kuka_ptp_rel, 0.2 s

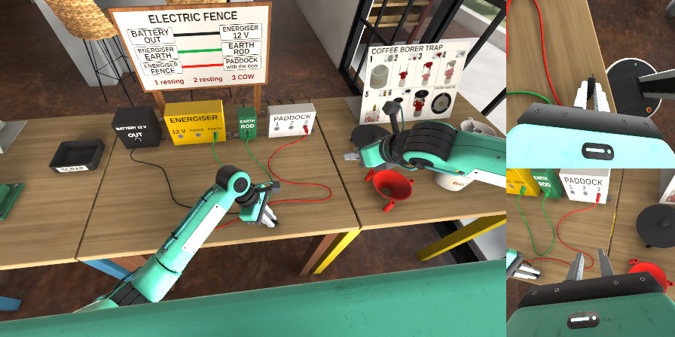R joints 61 82 -78 131 -130 49 42, 513 -336 203, 59 20 -78, 34 -94 1, 29. L joints 19 3 -43 98 46 -95 119, 421 -99 22, -21 -50 -84, -92 39 0, 14. Torso joints 708. Base. Camera 128 -11 691, 60 -7 -80, -11 -99 0

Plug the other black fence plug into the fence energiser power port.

L: PTP_REL {A1 0.33, A2 0.17, A3 2.94, A4 2.38, A5 1.20, A6 -2.04, A7 3.27}
L: GRIP(0.0)
